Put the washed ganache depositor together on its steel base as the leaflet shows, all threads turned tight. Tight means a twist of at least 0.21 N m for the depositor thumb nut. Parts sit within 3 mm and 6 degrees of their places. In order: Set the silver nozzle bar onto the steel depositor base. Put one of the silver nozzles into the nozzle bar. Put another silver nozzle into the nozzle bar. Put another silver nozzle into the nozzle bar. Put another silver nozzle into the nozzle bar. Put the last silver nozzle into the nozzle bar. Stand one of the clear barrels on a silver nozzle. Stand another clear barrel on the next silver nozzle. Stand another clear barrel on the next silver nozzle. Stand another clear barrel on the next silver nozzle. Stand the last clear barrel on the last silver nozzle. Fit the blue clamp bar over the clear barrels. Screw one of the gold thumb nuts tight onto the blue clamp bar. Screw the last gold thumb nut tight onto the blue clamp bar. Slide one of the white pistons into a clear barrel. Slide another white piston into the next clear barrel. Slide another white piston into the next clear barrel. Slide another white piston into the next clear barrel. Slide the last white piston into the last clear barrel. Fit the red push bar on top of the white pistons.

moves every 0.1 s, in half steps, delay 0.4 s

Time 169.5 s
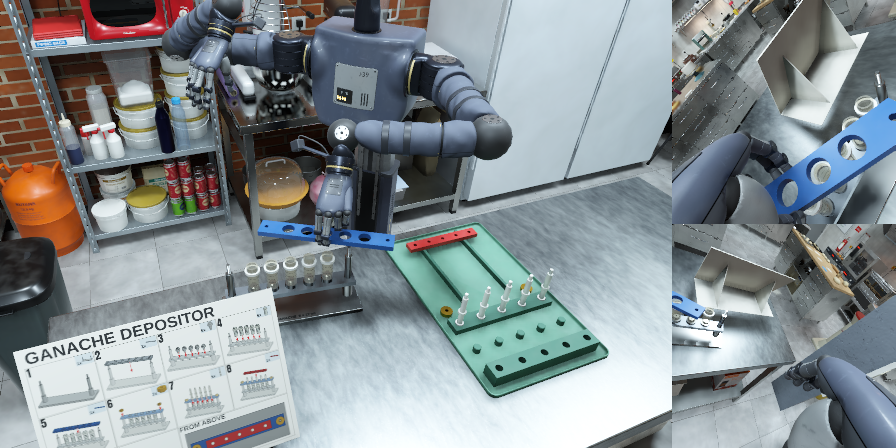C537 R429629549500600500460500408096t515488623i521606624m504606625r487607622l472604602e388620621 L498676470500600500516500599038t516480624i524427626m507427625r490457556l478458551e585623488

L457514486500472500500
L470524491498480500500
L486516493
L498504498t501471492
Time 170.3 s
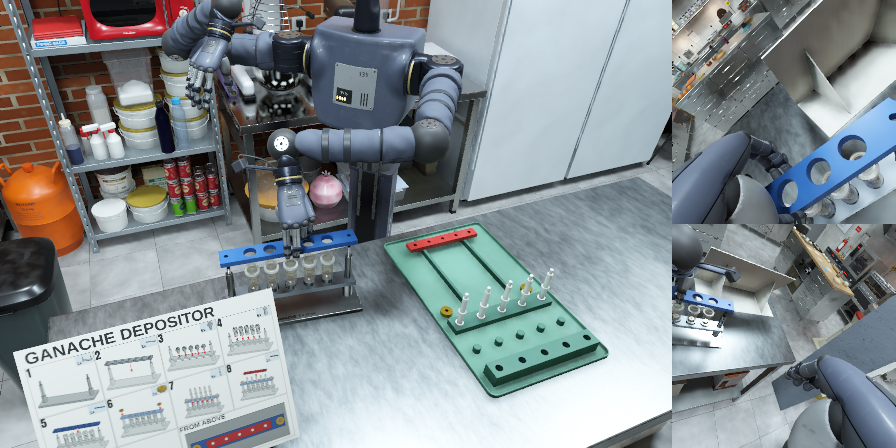C537 R429629549500600500460500408096t515488623i521606624m504606625r487607622l472604602e388620621 L479680464500600500475500597038t516480624i524427626m507427625r490457556l478458551e553627490

L500518502500502500500e502502500
L502514500
hold
hold
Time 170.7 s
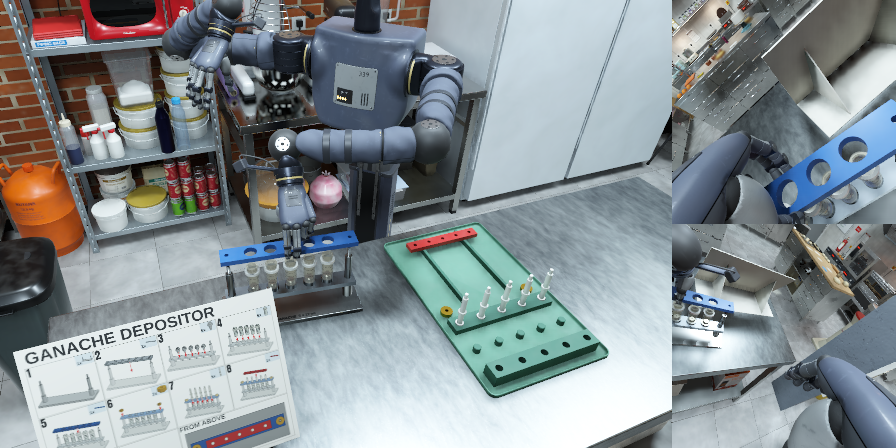C537 R429629549500600500460500408096t515488623i521606624m504606625r487607622l472604602e388620621 L479680464499600500475500597038t515480624i524427626m507427625r490457556l478458551e554627490

hold
hold
L498500500
L500502500
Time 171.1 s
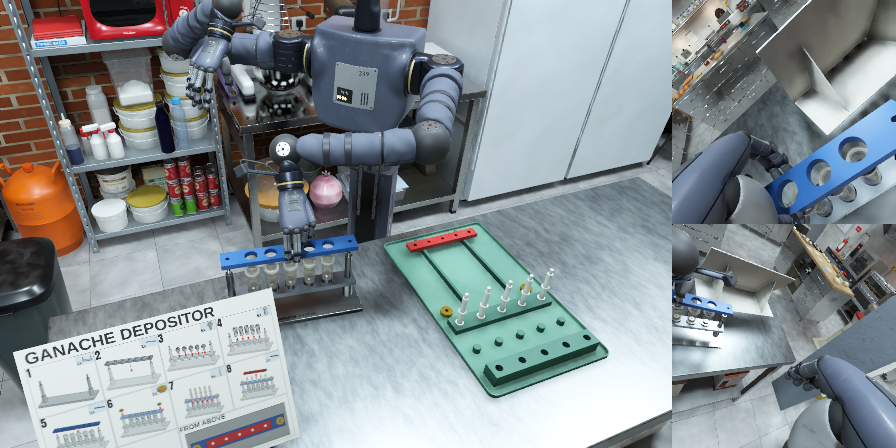C537 R429629549500600500460500408096t515488623i521606624m504606625r487607622l472604602e388620621 L479683464500600500476500597038t515480624i524427626m507427625r490457556l478458551e554628490

L500504500
L500504500
L500504500
L502504502
L502504502
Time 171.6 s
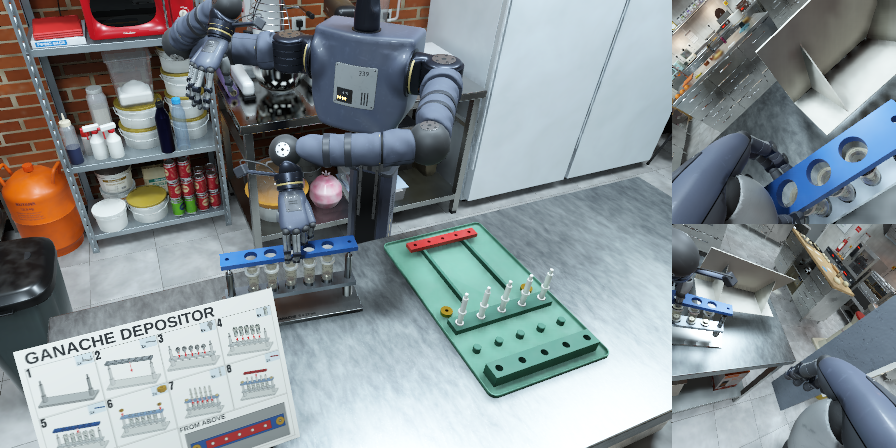C537 R429629549500600500460500408096t515488623i521606624m504606625r487607622l472604602e388620621 L479684464500600500476500597038t515480624i524427626m507427625r490457556l478458551e554628490

hold
L500500500
hold
hold
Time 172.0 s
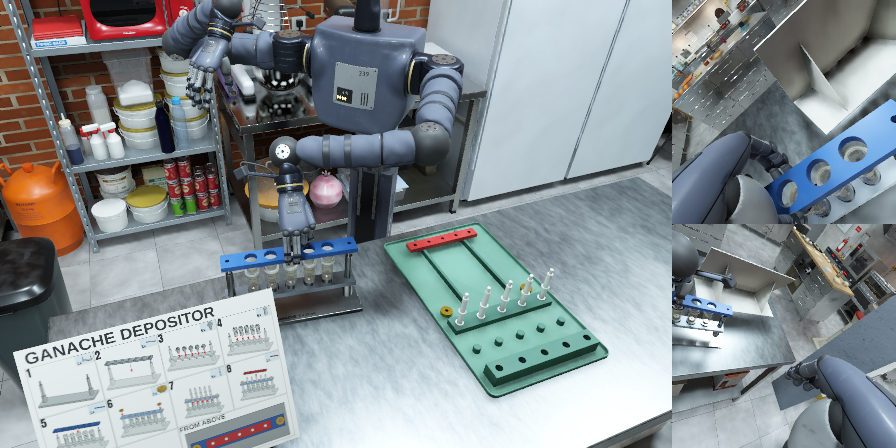C537 R429629549500600500460500408096t515488623i521606624m504606625r487607622l472604602e388620621 L479685464499600500476500597038t515480624i524427626m507427625r490457556l478458551e554629490

L500506500
L500512500
L502510502
L502506500
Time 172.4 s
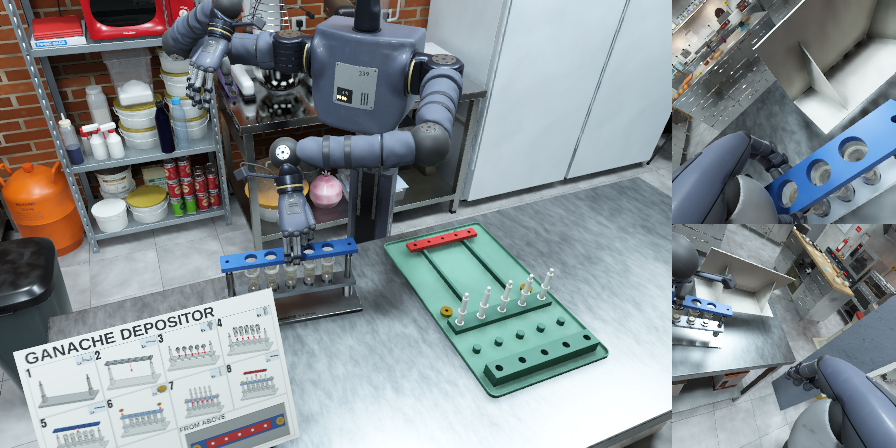C537 R429629549500600500460500408096t515488623i521606624m504606625r487607622l472604602e388620621 L479685464499600500476500597038t515480624i524427626m507427625r490457556l478458551e554629490

L500504500
L500506500
hold
hold
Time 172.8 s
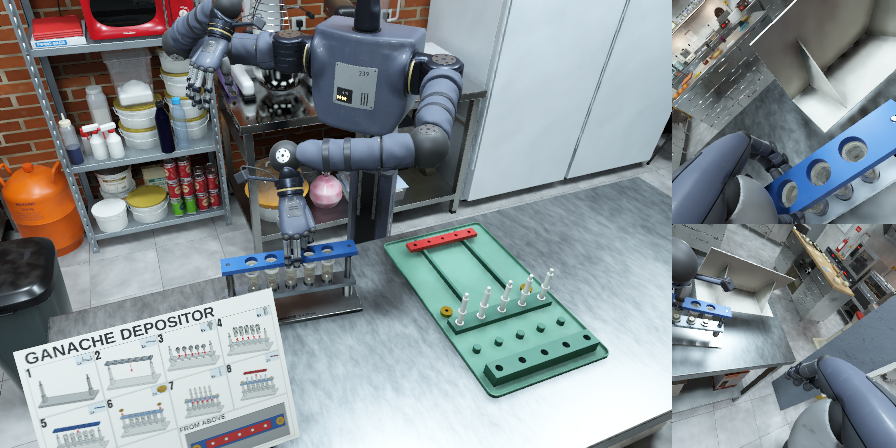C537 R429629549500600500460500408096t515488623i521606624m504606625r487607622l472604602e388620621 L479687464500600500476500597038t515480624i524427626m507427625r490457556l478458551e554630490

hold
L500502500500498498500
L500506502
L500508502
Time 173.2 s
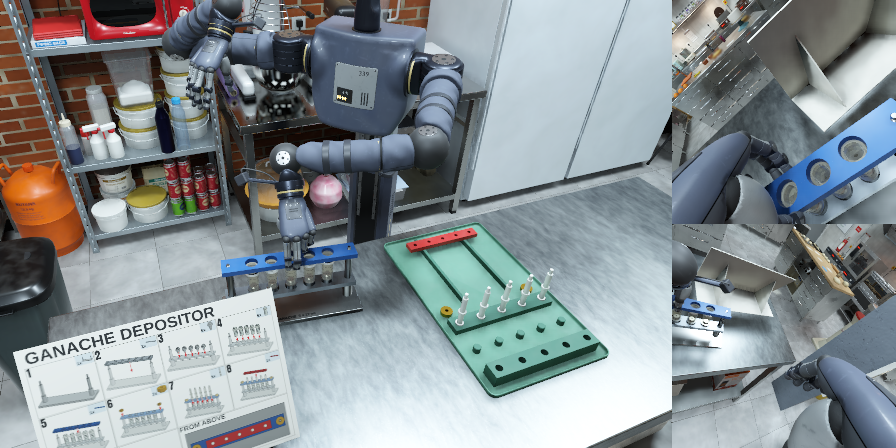C537 R429629549500600500460500408096t515488623i521606624m504606625r487607622l472604602e388620621 L479689464500600500476500597038t515480624i524427626m507427625r490457556l478458551e553631490

L500508500
hold
hold
hold
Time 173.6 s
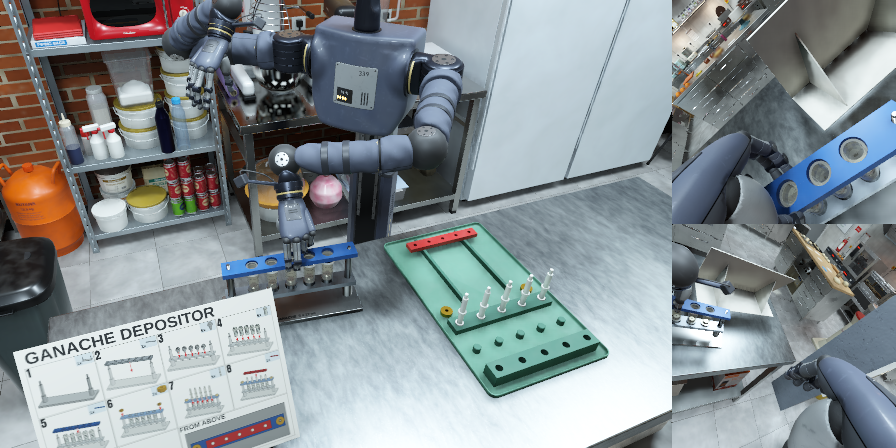C537 R429629549500600500460500408096t515488623i521606624m504606625r487607622l472604602e388620621 L479690464500600500475500597038t515480624i524427626m507427625r490457556l478458551e553631490

Lt501485497i499508498m499507498
Lt499500500i500501500m500501500
L500496502t500501500i500498500m500499500
Lt500502500i500497500m500497500
L500494500t500502500i500496500m500496500
L500490500t500507500i500493500m500493500r500501502l500501501
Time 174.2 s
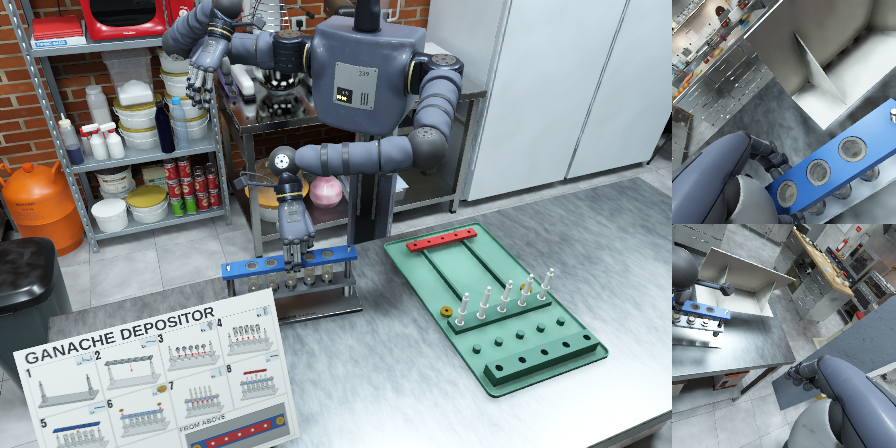C537 R429629549500600500460500408096t515488623i521606624m504606625r487607622l472604602e388620621 L479691464500600500475500597039t515481624i524427625m506427625r490457556l478458551e553632491

L502474500i500493500m500494500r500502504l500500503
L502456500t500504500i500496500r500501503l500501503
L500444500r500501506l501502506e498466498
Re500502498 L500448500t501499500
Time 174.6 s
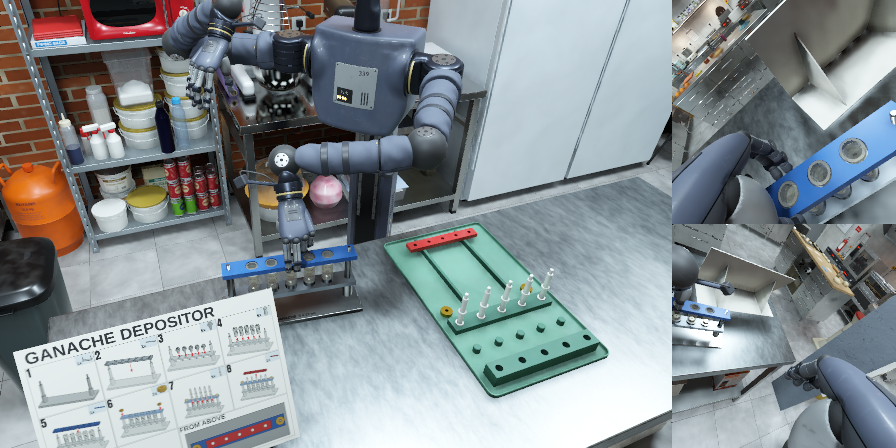C537 R429629549500600500460500408096t515488623i521606624m504606625r487607622l472604602e388620621 L479689464500600500475500597046t515484625i524423626m507423625r490457556l478458551e553632491

L500468502r500501505l500500503
Lr500500502l500500502
Lr500500502
Lr500500501
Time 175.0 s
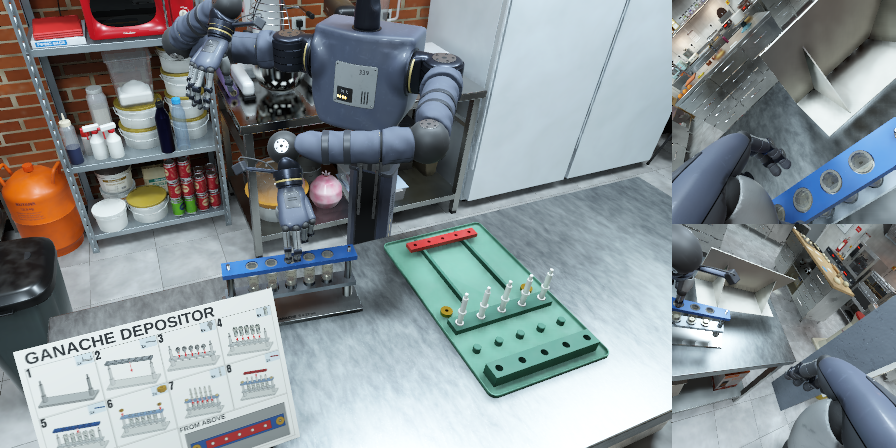C537 R429629549500600500460500408096t515488623i521606624m504606625r487607622l472604602e388619622 L479679464500600500475500597057t514490625i524418626m507418625r490459562l479460556e553627490

hold
hold
B500500497
B500500490
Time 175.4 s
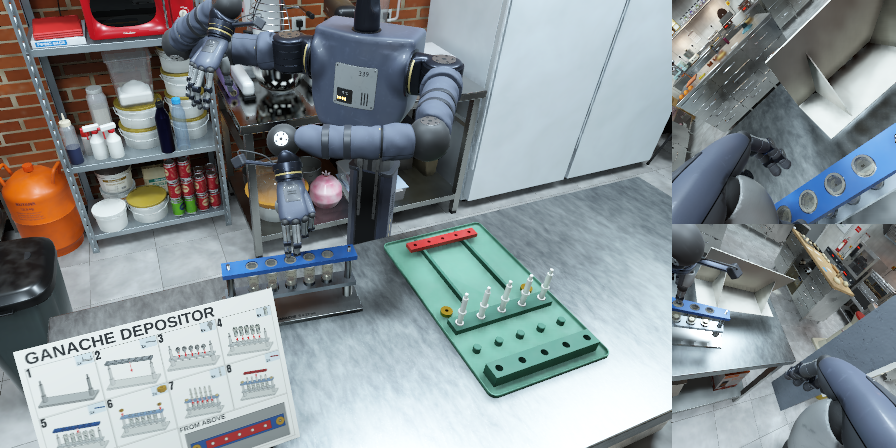C537 R429629549500600500460500408096t515488623i521606624m504606625r487607622l472604602e388620621 L479677464500600500475500597056t515489625i524418626m507418625r490460566l479460559e553625490

B500500478
B500500466
R498500504 L496498504 B500500456
R498500506 L496498504500502498500 B500500447
R498500504 B500500439
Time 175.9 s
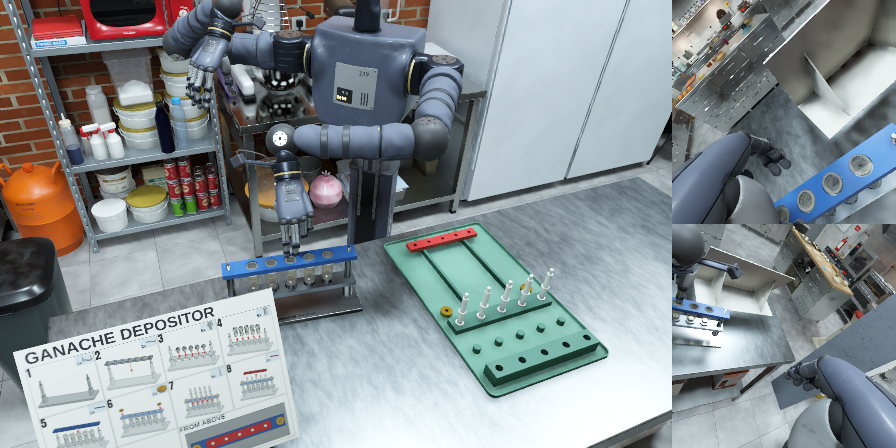C537 R428629550500600500459500409096t515488623i521606624m504606625r487607622l472604602e388620623 L477677465500600500476500597056t515489625i524418626m507418625r490460566l479460559e552626490

L500498500500500500500 B500500433
L500498500 B500500429
B500500425
L500500502 B500500423
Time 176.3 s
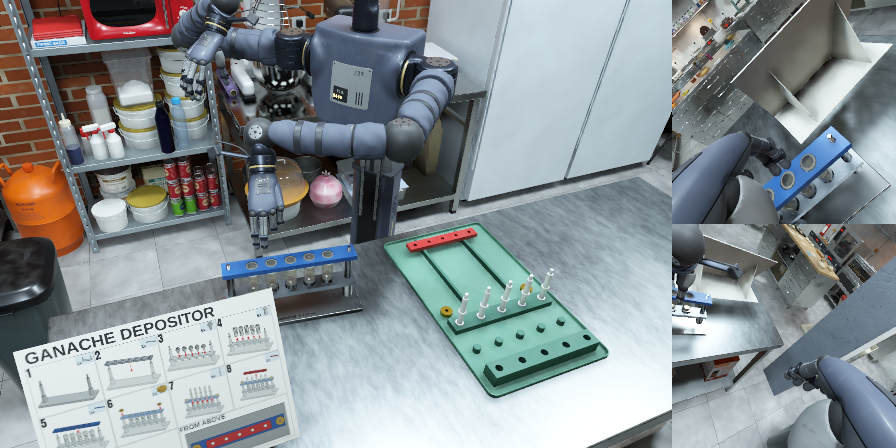C537 R422629564500600500447500415096t515488623i521606624m504606625r487607622l472604602e391620641 L459677473501600500489500599056t515489625i524418626m507418625r490460566l479460559e536625488

B500500423
R502500502 B500500425
B500500428
B500500434
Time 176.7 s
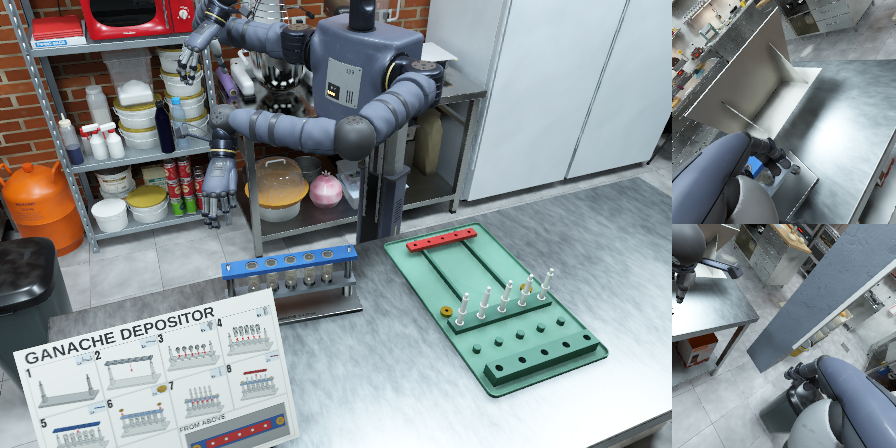C537 R414629588500600500430500428096t515488623i521606624m504606625r487607622l472604602e401620670 L431677491501600500511500599056t515489625i524418626m507418625r490460566l479460559e510625489

B500500441
B500500449
B500500458
R500498496 L502500496 B500500468
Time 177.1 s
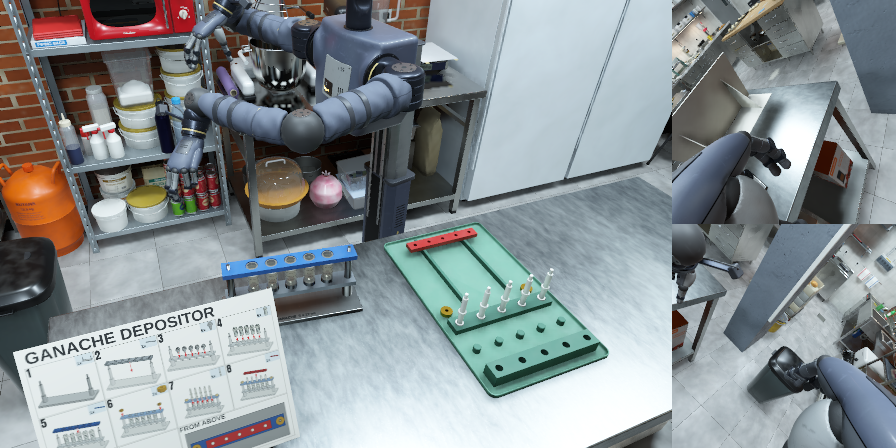C537 R413629615500600500416500446096t515488623i521606624m504606625r487607622l472604602e419620698 L406677517501600500533500594056t515489625i524418626m507418625r490460566l479460559e483625497

B500500480
B501500491
R500500496 L502500496 B505500498
B513500500
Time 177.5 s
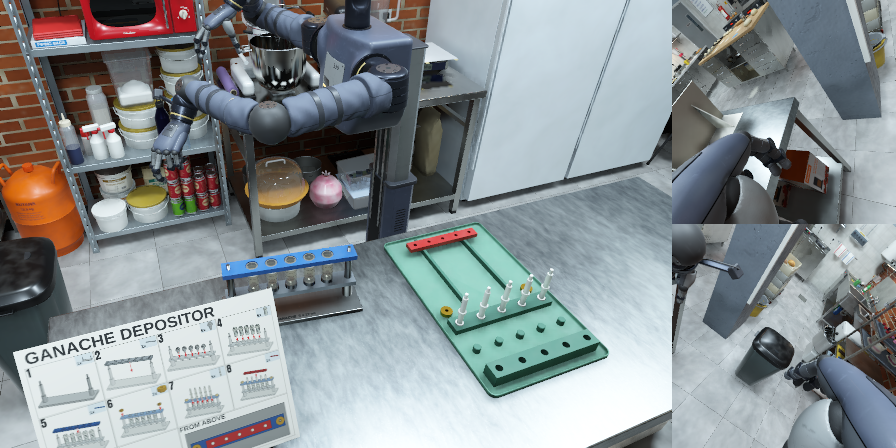C537 R415629634500600500408500461096t515488623i521606624m504606625r487607622l472604602e435620714 L393677538501600499548500588056t515489625i524418626m507418625r490460566l479460559e465625506

B523500501
L492504498 B533500500
B542500500
B550500500
